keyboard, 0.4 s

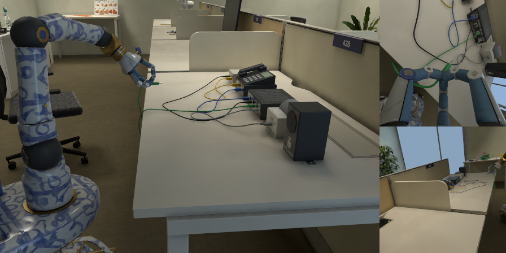R -146 328 1261, 70 71 6, 43 -35 -83, 1, tips 0 -10 133, 5 3 130, -8 6 134. Base. Camera 1195, 0 37 93, 100 0 0

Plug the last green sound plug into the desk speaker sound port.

> x1
